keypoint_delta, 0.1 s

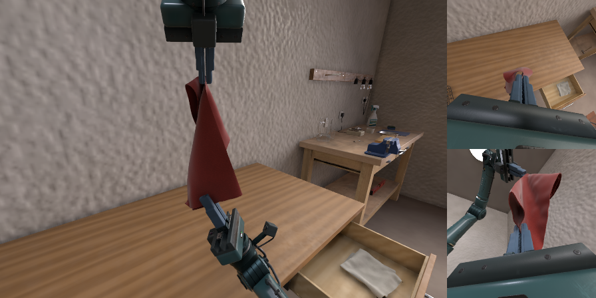R -34 221 359, -49 -87 6, 15 -1 99, 3. L -34 -24 387, -5 77 64, 100 0 9, 2. Base. Head 6 17. Camera 1343, 0 30 96, 100 0 0

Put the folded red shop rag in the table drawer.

R512493499486510506484510498 L478502495502501498511502499 B500500500 E500500
